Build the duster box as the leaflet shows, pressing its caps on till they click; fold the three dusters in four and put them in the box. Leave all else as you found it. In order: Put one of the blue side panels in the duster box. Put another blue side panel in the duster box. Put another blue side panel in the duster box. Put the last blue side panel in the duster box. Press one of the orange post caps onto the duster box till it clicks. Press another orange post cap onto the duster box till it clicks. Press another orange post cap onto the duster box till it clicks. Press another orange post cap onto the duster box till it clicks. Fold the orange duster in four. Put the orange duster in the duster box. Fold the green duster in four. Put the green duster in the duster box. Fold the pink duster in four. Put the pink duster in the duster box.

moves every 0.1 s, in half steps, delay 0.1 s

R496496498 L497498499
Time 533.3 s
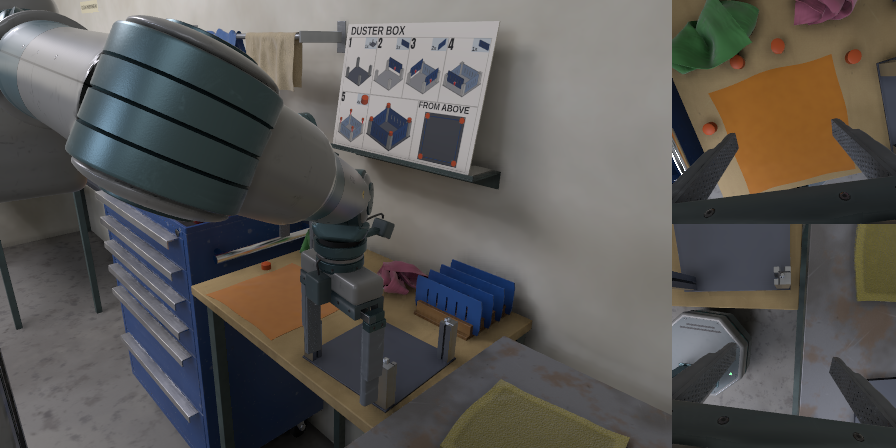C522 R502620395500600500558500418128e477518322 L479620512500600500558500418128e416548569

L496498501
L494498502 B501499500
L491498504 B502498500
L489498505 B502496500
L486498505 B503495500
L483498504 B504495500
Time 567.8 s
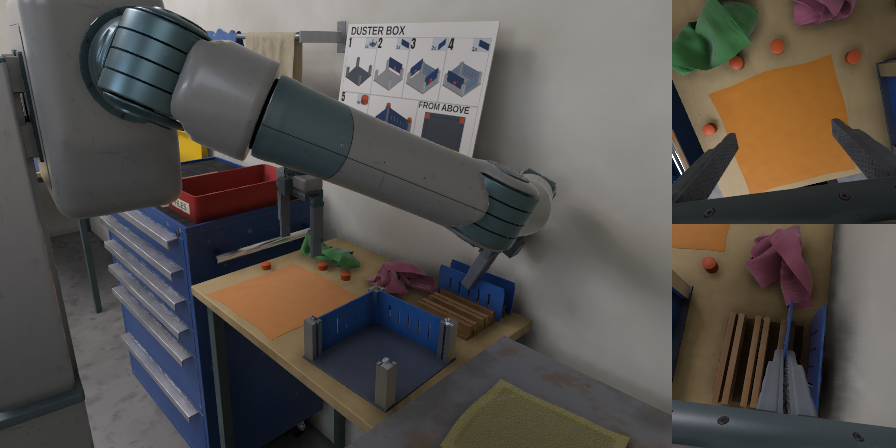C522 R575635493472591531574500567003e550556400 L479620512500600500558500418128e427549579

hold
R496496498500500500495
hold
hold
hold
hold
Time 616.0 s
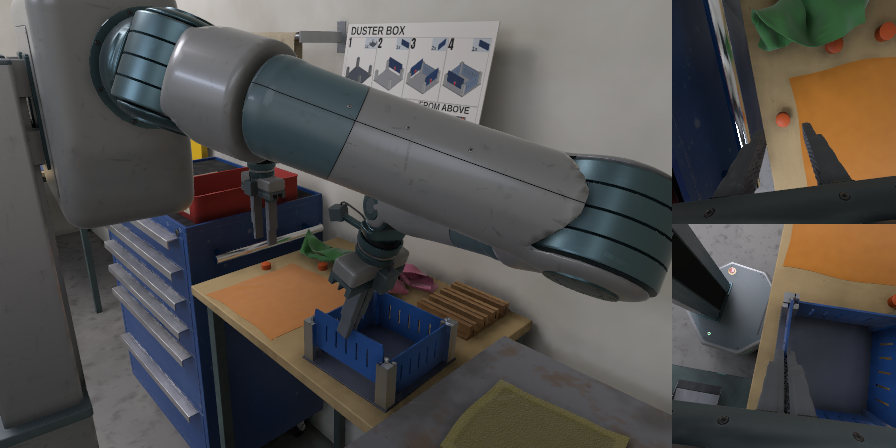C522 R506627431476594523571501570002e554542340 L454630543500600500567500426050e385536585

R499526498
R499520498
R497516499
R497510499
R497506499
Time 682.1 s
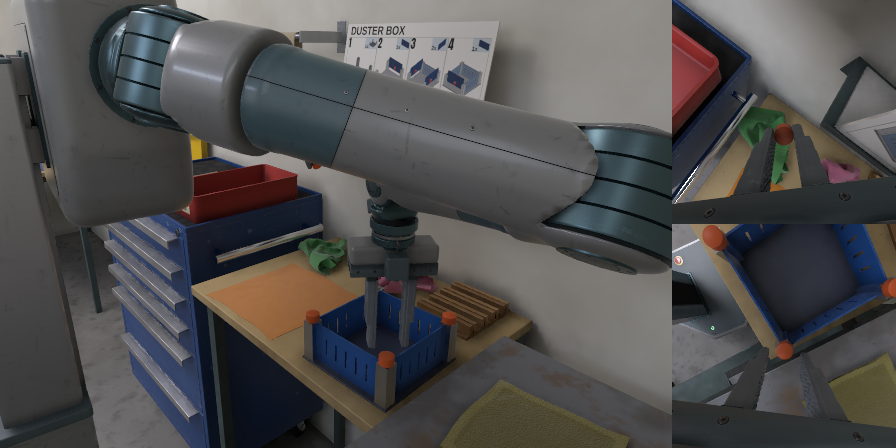C522 R522620414500600500600500509041e555535338 L487587571535589530594466493025e387522586

L514566500489460483500
L515578497485460486500
L517584496483460485500
L515588494483460485500e523552491
L515590494483460485500
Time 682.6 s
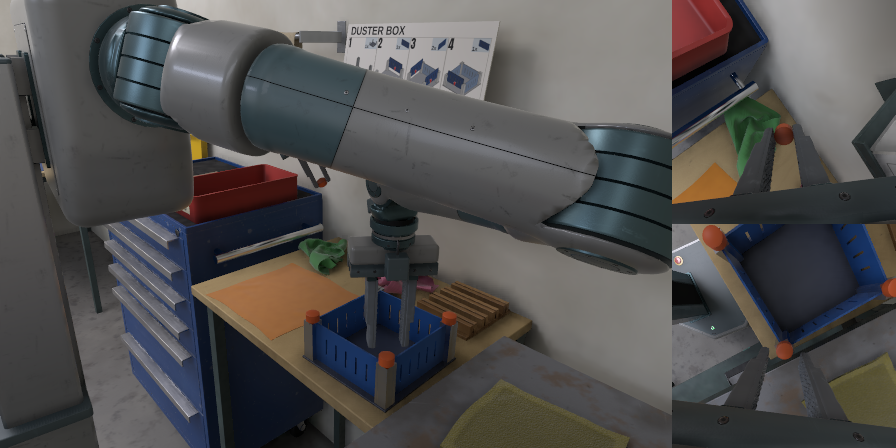C522 R522620414500600500600500509041e555535338 L491601572536587533587456523025e390532585

R497498499 L516590491482460488500
L518590490482462488500
L520590484482466491500
L524590474483472497500
L526588460483480504500
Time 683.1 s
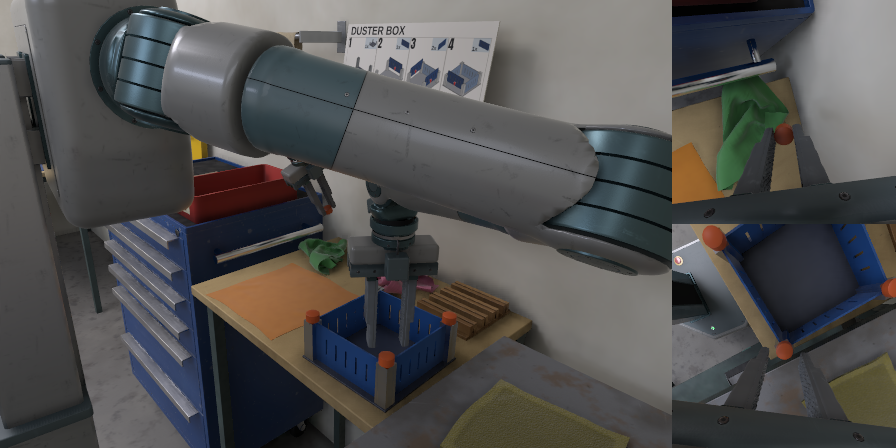C522 R522620414500600500600500509041e555535338 L495620570535589531572454552025e395544583

L530584445484488509500
L532580434483494514500
L532570423481498518500e586536470
L531558414480500521500
L528542403480500524500
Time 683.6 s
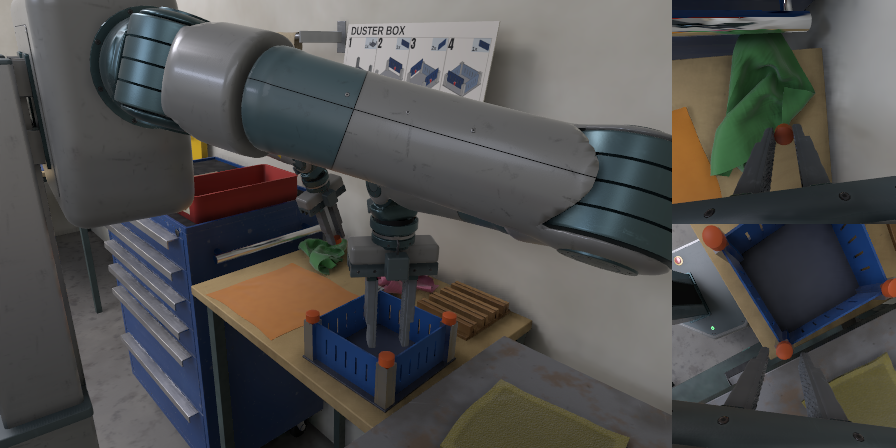C522 R522620414500600500600500509041e555535338 L502638559525594523569466564025e409555577

L524530394478500525500
L524520389476500526500
L523516392478500525500
L519514404480502521500
L515512422484502516500
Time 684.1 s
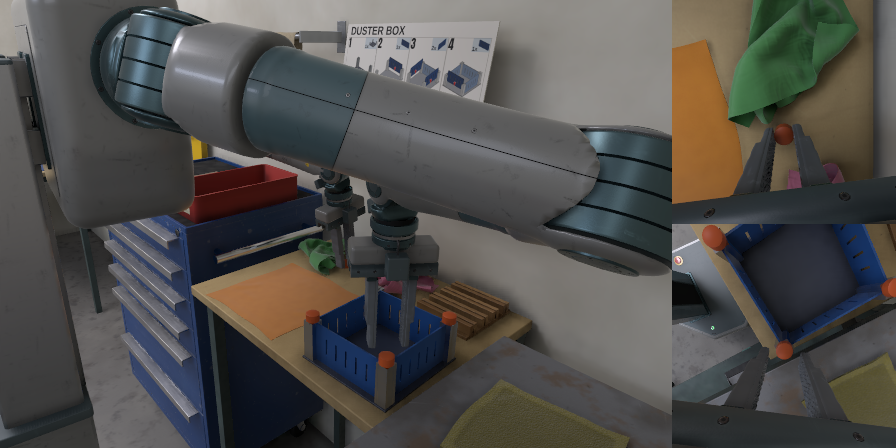C522 R522620414500600500600500509041e555535338 L507645538508599507573489567025e427560569

L509512446490500510500
L505510465
L502508482497500502500
L500504490
hold
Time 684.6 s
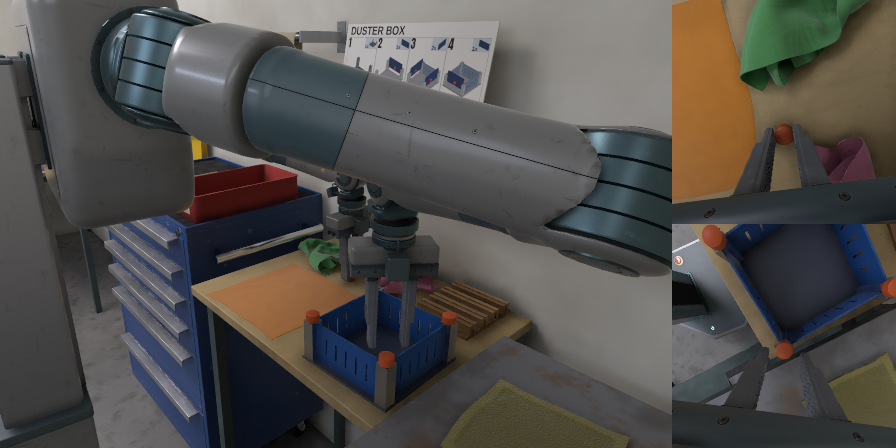C522 R522620414500600500600500509041e555535338 L510648526500600500574500567025e435563564

hold
hold
hold
L497492499
L498482497
L497466492
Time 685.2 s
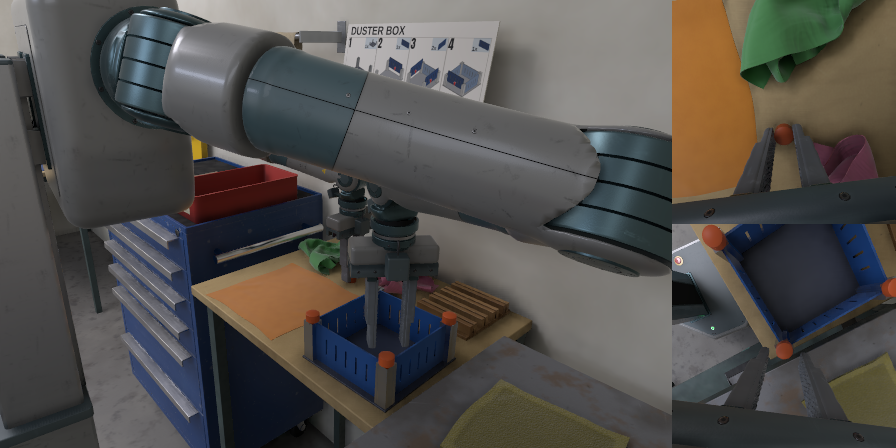C522 R522620414499600500600501509041e555535338 L510648526500600500574500567025e436563564

L499452488
L499438484
L501430477
L503428466500504500500
L508434451500510500500
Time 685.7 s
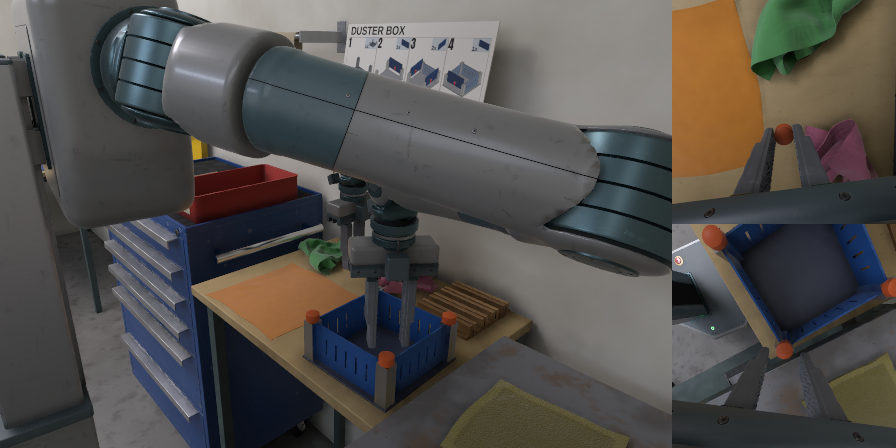C522 R522620414500600500600500509041e555535338 L511637522501600500574500567025e437559565

L514444432501516502500
L519452414501520502500
L522460400500524500500
L523464395500526500500
L521468396500526500500
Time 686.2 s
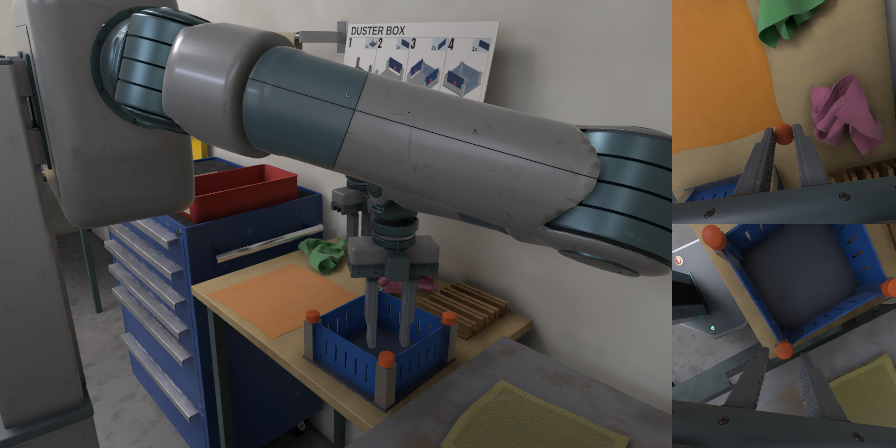C522 R522620414499600500600501509041e555535338 L515626506500600500582500557025e447555561

L520472402500524500500
L518478413499520498500
L516486428499516498500
L513496445
L509504457
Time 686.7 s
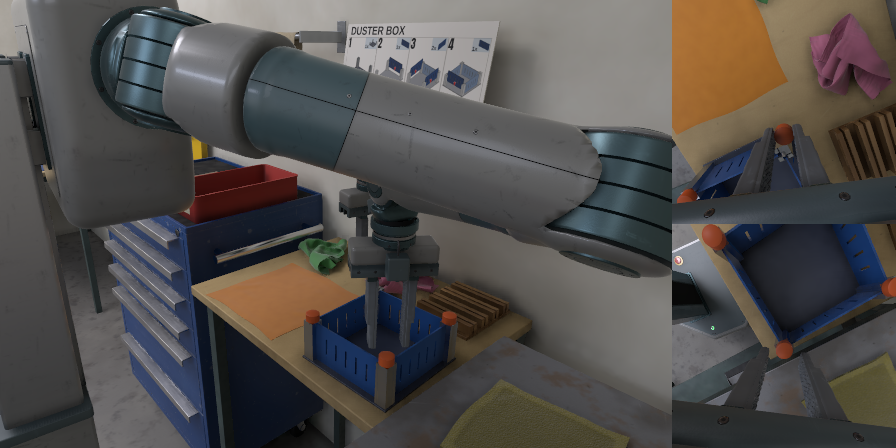C522 R522620414499600500600501509041e555535338 L519622488500600500590500544025e460554550

L507508464
L507510468
L507508471
L506508477
L505506482
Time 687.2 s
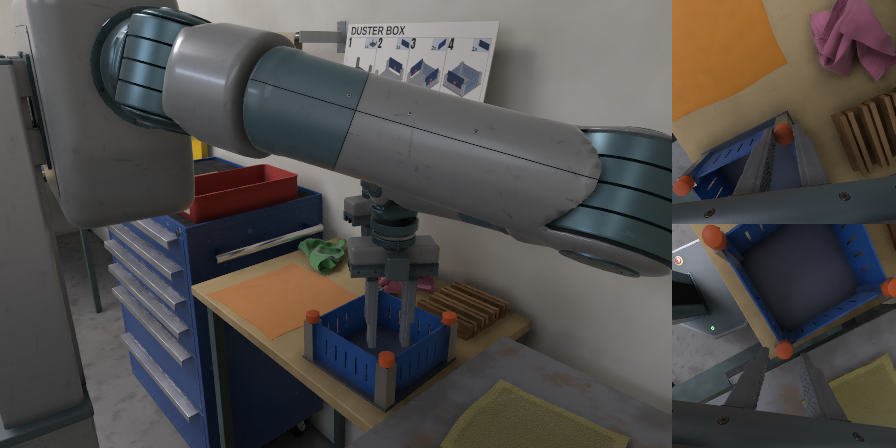C522 R522620414500600500600500509041e555535338 L522624480500600500590500543025e465555545

L501504487
hold
hold
L497498499
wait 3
L498500501
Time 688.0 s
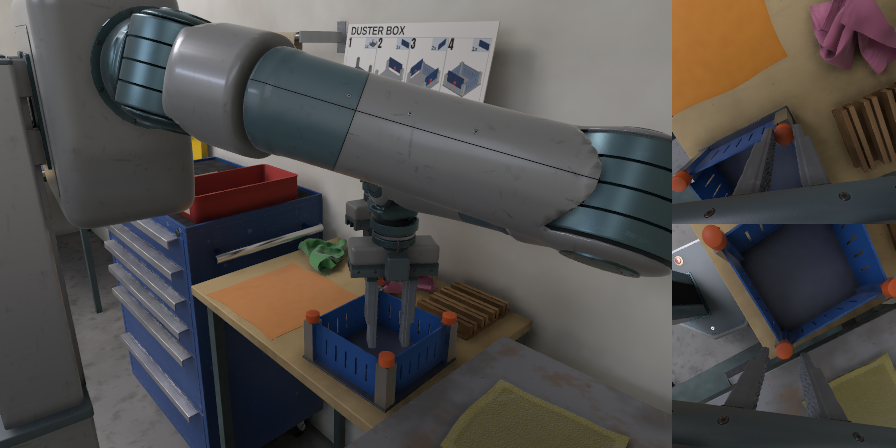C522 R522620414499600500600501509041e555535338 L522625478500600500590500543025e466556542

L498502501
L496504501
L496506501
L496506501
L497506499
L497506499
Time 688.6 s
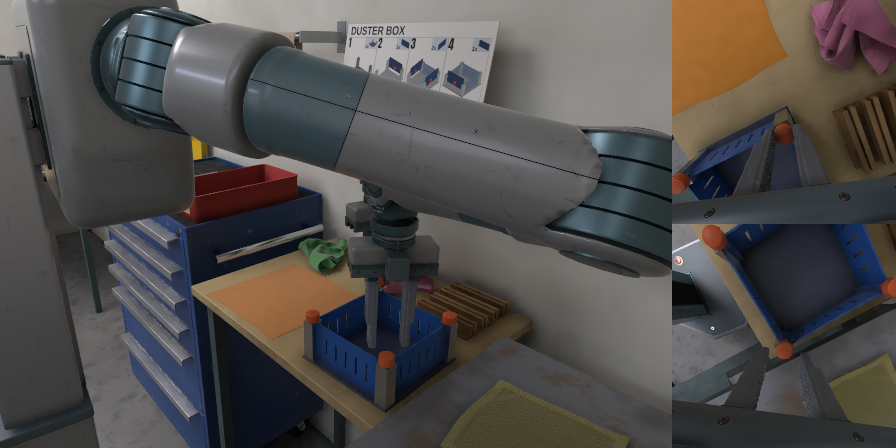C522 R522620414499600500600501509041e555535338 L522626478500600500590500543025e466557542

L497506499
L498506501
L498506501
hold
hold
